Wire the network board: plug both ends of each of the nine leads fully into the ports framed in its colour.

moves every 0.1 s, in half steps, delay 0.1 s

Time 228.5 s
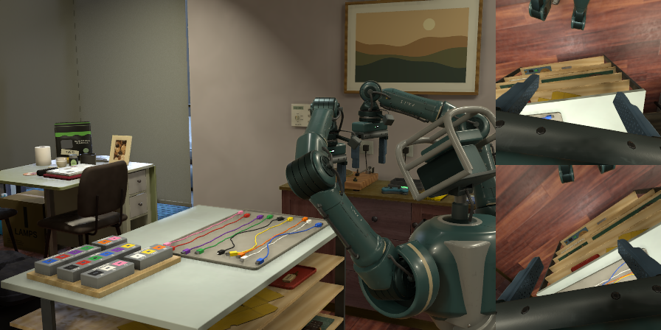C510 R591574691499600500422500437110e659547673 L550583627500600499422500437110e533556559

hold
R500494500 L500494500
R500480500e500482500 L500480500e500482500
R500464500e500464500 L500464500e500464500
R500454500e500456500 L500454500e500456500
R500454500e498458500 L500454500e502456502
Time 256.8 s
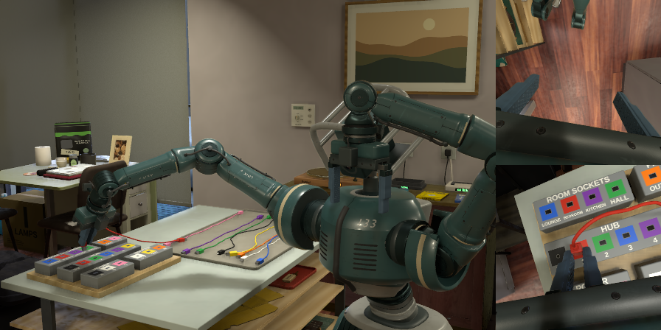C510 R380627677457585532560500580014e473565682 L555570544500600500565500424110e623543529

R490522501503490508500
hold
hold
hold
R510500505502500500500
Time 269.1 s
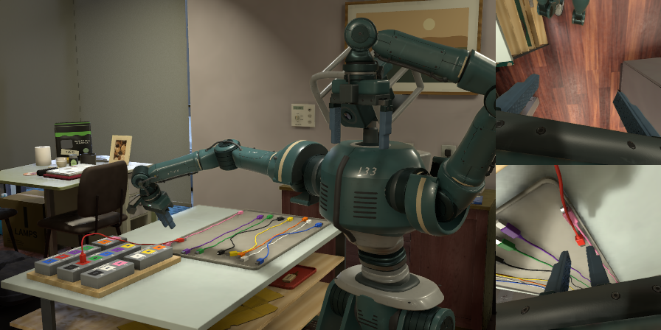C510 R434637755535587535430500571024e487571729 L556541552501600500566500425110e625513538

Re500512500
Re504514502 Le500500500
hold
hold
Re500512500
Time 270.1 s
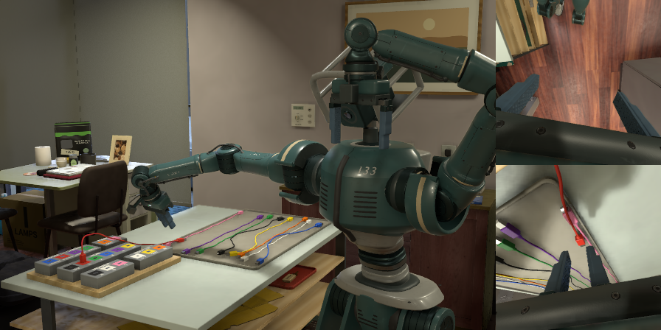C510 R434637755535587535429500571024e488575730 L556541552500600500566500425110e625513538

hold
Re500512500
hold
Re502512498
hold
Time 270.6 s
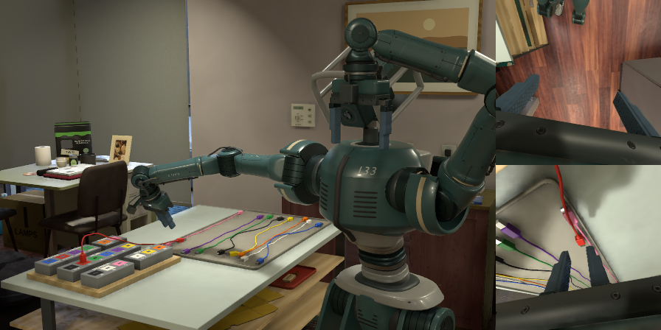C510 R434637755535587535429500571024e488577730 L556541552500600500566500425110e625513538

hold
Re502508498
hold
hold
hold
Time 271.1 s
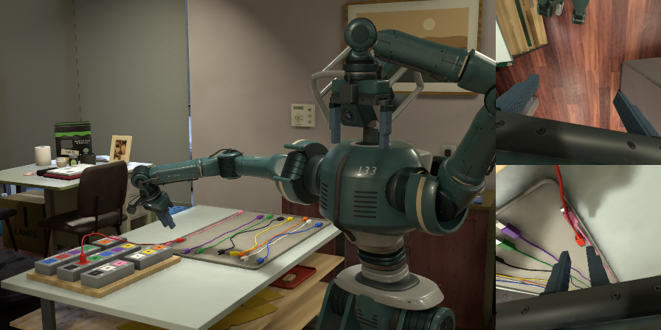C510 R434637755535587535430500571024e489579730 L556541552500600500566500425110e625513538

R511510515507498495504
R523524530513494487500
R529536535515492485500
R525542533515494485500
R518540524513494487500
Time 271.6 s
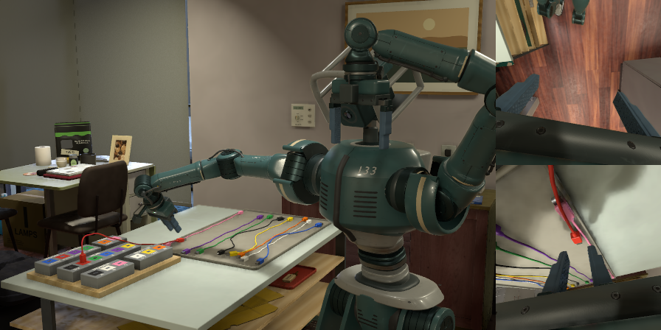C510 R439643761541580545427500568028e489579730 L556541552500600500566500425110e625513538

R511534515511496491500
R505526507
R502516502
R500508500500500500500
hold
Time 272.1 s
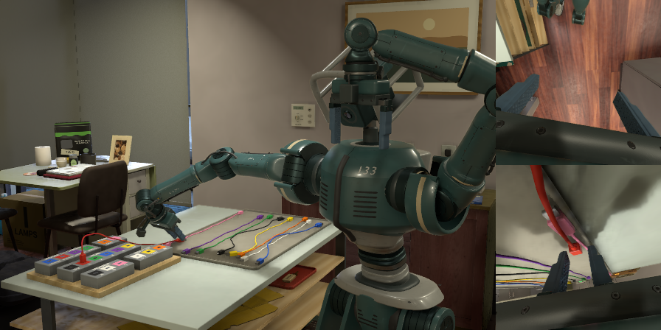C510 R441650764544574550425500566028e484577726 L556541552500600500566500425110e625513538

R500500500
hold
R500500500500500500472
hold
hold
hold
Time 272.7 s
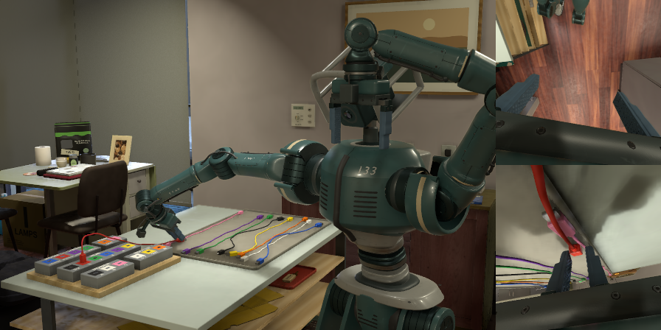C510 R441650764544574551425500566017e484577726 L556541552500600500566500425110e625513538

hold
hold
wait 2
R491474485494506503500
R483448472489512509500
R475438463487520515500
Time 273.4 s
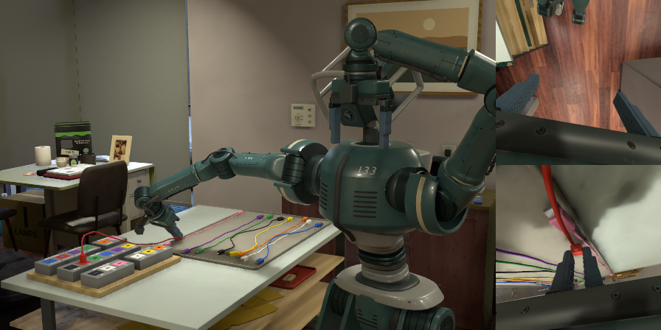C510 R439646762544576547427500568014e484577726 L556541552501600500566500425110e625513538

R470438459484524517500
R464442454484526519500
R460446454484528521500
R457450452486526521500
R453454449486526521500
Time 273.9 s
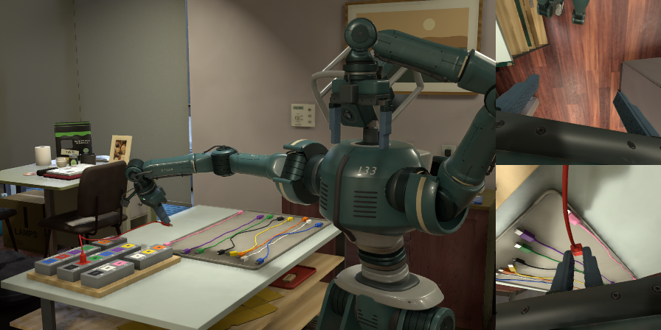C510 R430630750538589525445500584014e484576726 L556541552501600500566500425110e625513538

R453460449488526523500
R451464449488526523500
R447468449490526523500
R445470448492526525500
R445474448493526525500
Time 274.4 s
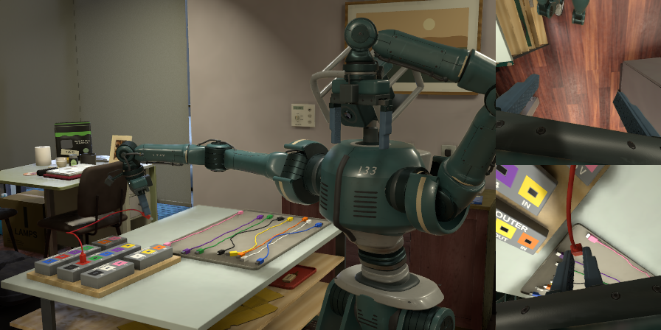C510 R416620737521597507468500595014e479571720 L556541552501600500566500425110e625513538

R443476448493526525500
R441480448493526525500
R441484446495526526500
R441488446497526528500
R439490446497526528500
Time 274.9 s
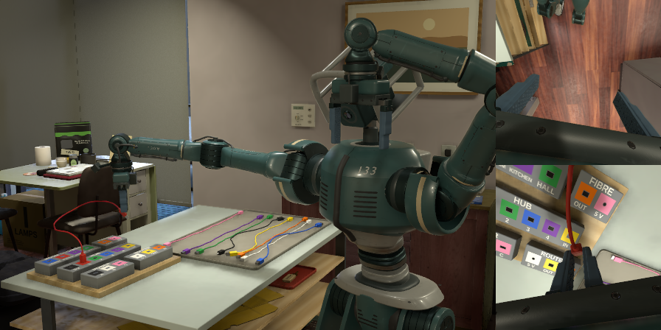C510 R400614722498600500492500600014e476568716 L556541552501600500566500425110e625513538

R439494448499526526500
R437498448501526526500
R437502448503526526500
R439506450503526526500
R438512452505526527500
